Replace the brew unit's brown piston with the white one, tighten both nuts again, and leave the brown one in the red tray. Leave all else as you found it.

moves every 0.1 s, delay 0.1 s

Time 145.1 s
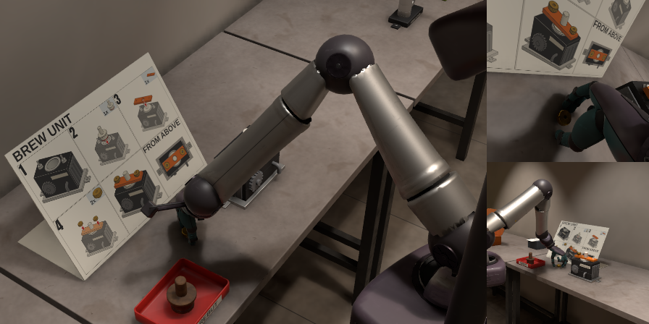C541 R471786523500600500474500596039t515520624i524574626m507574626r490540566l478539559e543672510

Rt500511500i500493499m500493499
R501499500t500499500i500497499m500498499
Rt501505498i499495498m499497498r500500499
Rt502512496i498491498m499493498r500500497l501500498
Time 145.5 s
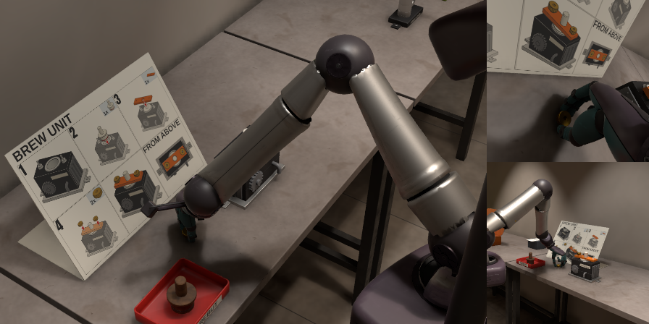C541 R471786523500600500474500596021t514528625i524565625m507563625r490540566l478539559e543672510

Rt502518495i498491498m499492497
Rt502516495i499490497r500500497l501500497
Rt502514496i499491497m500495498r500500497
R501499500500499500500t502511497i499492498m500496499r500500497l501500498
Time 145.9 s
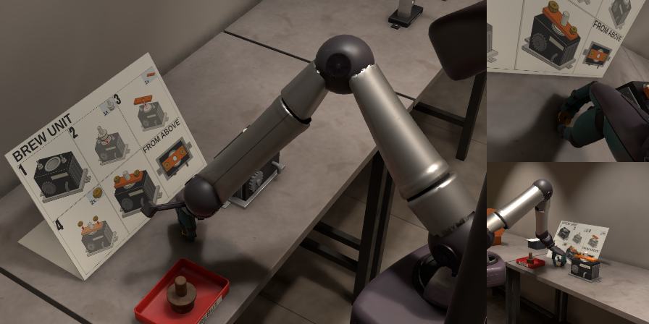C541 R471786523500600500474500596017t515530624i524564626m506560625r490540562l479539556e543672510

Rr500500497l500500498
Rl500500498
R502493500r500501497l500500498e504499503
R502484500
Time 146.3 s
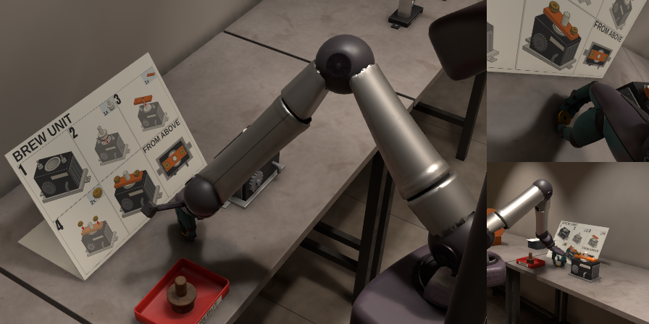C541 R471786523500600500473500596018t515530624i524564626m506561625r490540559l479540554e543672510

R504468504500497500500l500501498
R508453509500492500500
R515443518500487500500r499501499
R521440527500484500500e556465497
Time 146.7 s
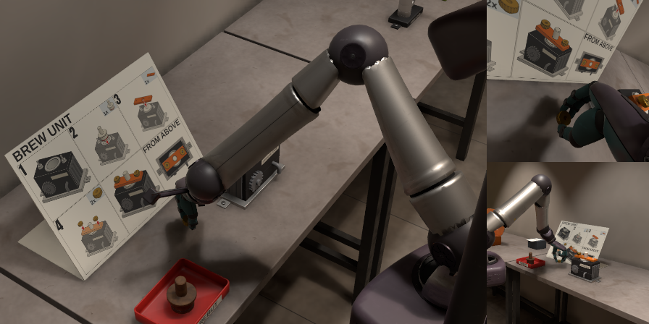C541 R472775525500600500468500595018t515530624i524564626m506561625r490541557l479540552e548667510

R527443535500481500500r500501499l500501499
R531448542500479500500
R534454546500477501500r500502499
R537459549500476501500e565491508
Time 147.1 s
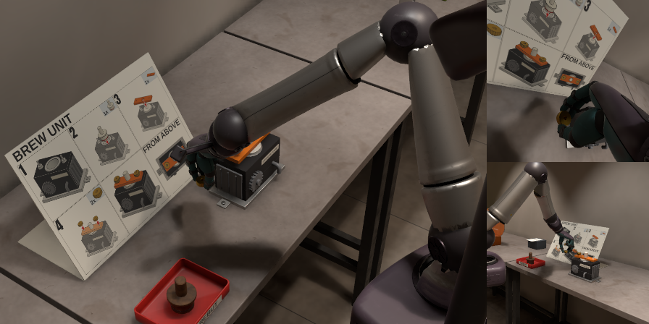C541 R480757536501600500449500586018t515530624i524564626m506561625r490542556l478541551e567656508

R539464552500476500500t501511497i498491498m500495498e566503517
R540469554500476500500e567516526
R541475556500476500500e567528532
R543481557500477501500t502513497i499491497e565539536
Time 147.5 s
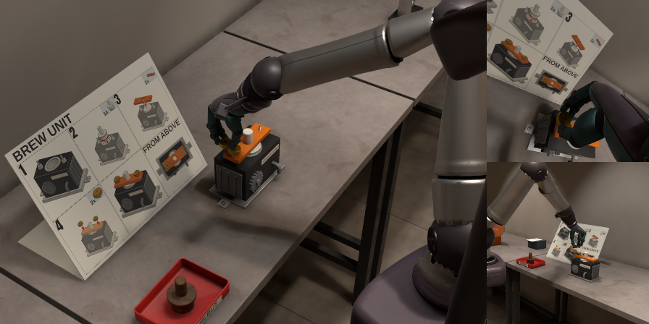C541 R492746553501600500428501569018t514529624i524563626m506560625r490543556l478542551e588655513

R543491557500479501500t502514496i498490497m500494497e558547537
R541504554500482501500t502511497i499492497m501496498e549552535
R533516543500486500500t502512496e535548529
R522524528500490500500t502514496i499492497m500495498
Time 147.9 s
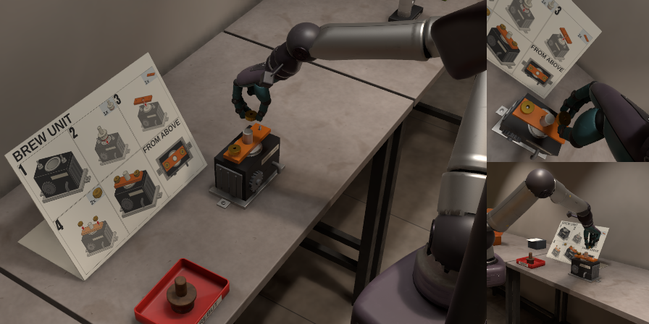C541 R505744572500600500414500551018t514529624i524563626m506560625r490543556l478542551e608669524

R511522514501494500500t502512497m500496498
R504514504
R502506501i498493498
hold
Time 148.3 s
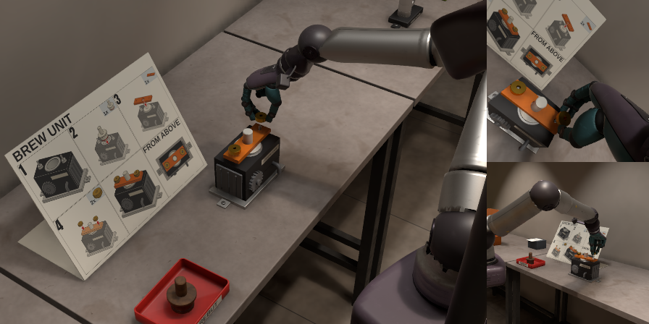C541 R509751577500600500411500545018t514529624i524563625m507560624r490543556l478542551e613679530

hold
hold
R499504499
R498509498500499500500
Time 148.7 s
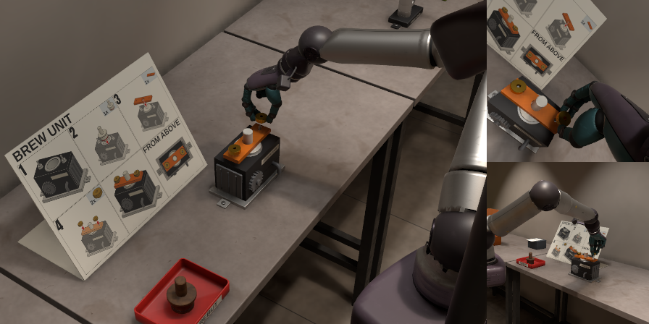C541 R510751577500600500411500545018t515529624i524563625m507560624r490543556l478542551e613679530

R498512498
R499512499
R500508499500500500500
hold
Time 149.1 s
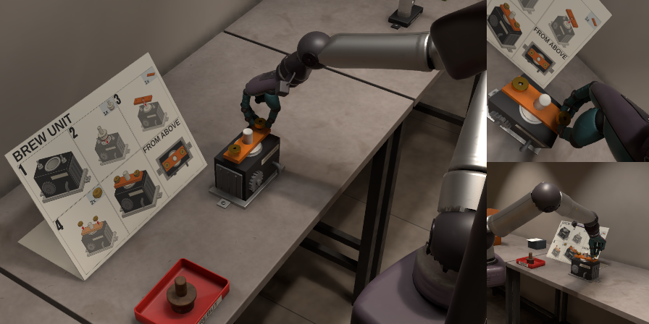C541 R509755577500600500410500544018t515529624i524563625m507560624r490543556l478542551e612680531

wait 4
R500500498
hold
hold
Rt501506499i499496499m500498499
Rt501500500i501500500m500499500
Rt500498500i500502500m500502500
Rt500496500i500504500m500504500
Rt500490500i500511500m500513500r500499502l500499501
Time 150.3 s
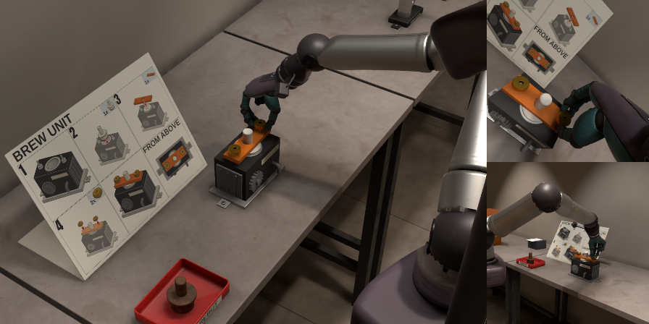C541 R509756577500600500410500544021t514527624i524565626m507561625r490543556l478542551e612680531

Rt501484500i500517500m500523500r500496504l501497503
Rt501488500m500517500r500499505l501498505
Rm500507500r500499503
Rt500498500r500501504l500500502
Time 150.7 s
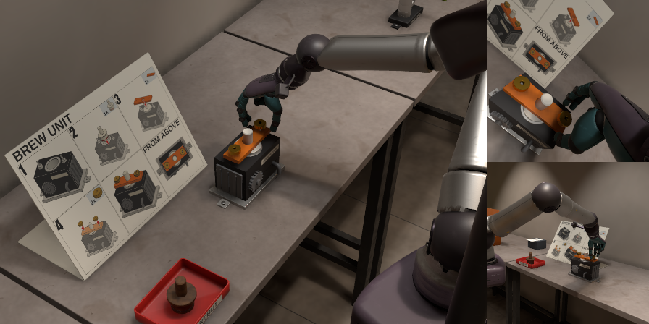C541 R509756577500600500410500544053t515513624i524581626m507582625r490541560l479539554e612680531

Rl500500502
Rr500500503
Rl500500502
Rr500500502
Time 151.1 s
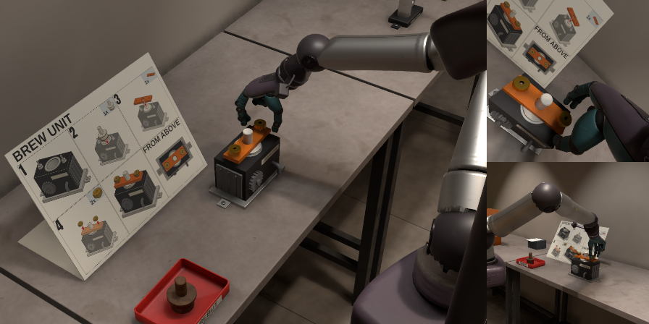C541 R509756577500600500410500544056t515511624i524582626m507582625r490541564l478539558e612680531

Rr500499502l501500502
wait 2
R497498515
R493497527
R491498519
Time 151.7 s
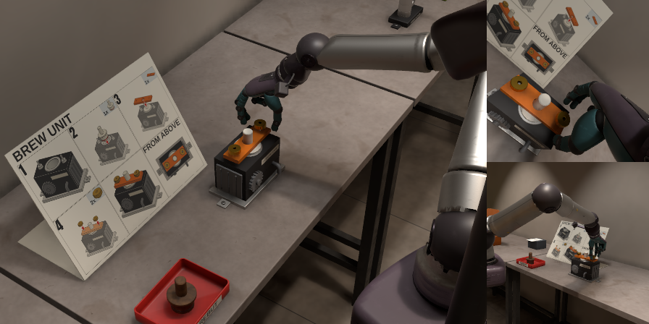C541 R508755579500600500410500544056t515511624i524582626m507582625r490540566l479539559e612681531

R490498498
R487499480e492492498
R481498477e487491498
R472499487e477499504
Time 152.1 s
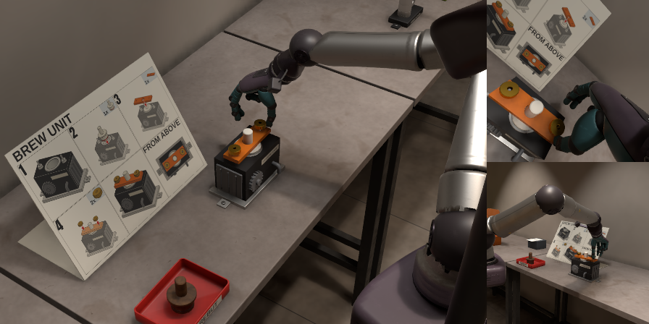C541 R505755580500600500410500544058t514509624i524582626m507582625r490540566l479539559e609682533

R465499503
R475499522t503508501
R493499535t499513501
R519500528t496511500
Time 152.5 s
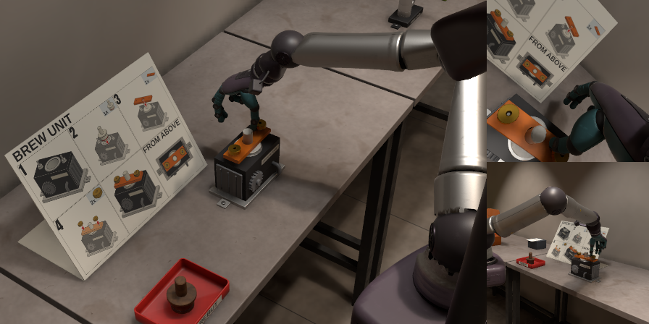C541 R495755581500600500410500544059t520508625i524583626m507582625r490540566l479539559e601683535

R535499510t497503500
R532499489t499498500e529493492
R519498476e521488490
R501500472e505487492
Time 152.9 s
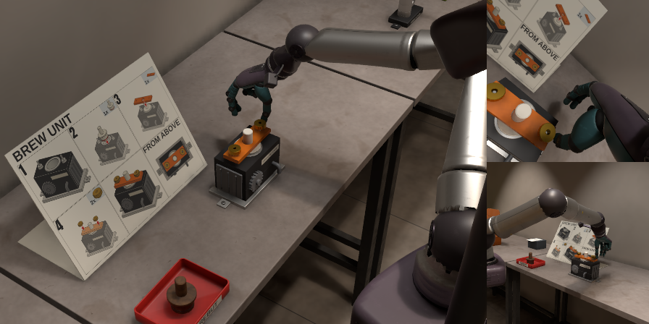C541 R504755584500600500410500544054t515513625i524583626m507582625r490540566l479539559e606685535

R487500474e492489495
R472500486
R465499501t503503500
R474499521t504508500
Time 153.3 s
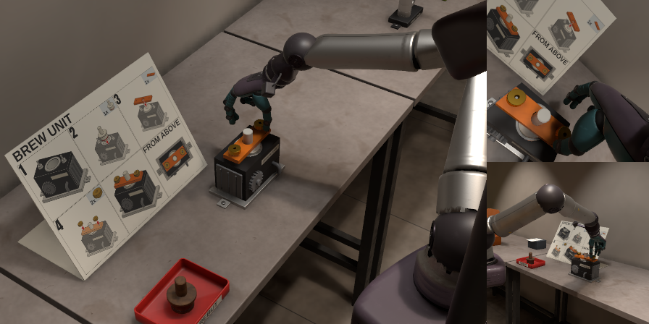C541 R501755578500600500410500544065t514502624i524583626m507582625r490540566l479539559e606681533

R492499535t500513500
R519500529t496511499
R535499511t497504500e527504498
R532499489t498499500e529494492
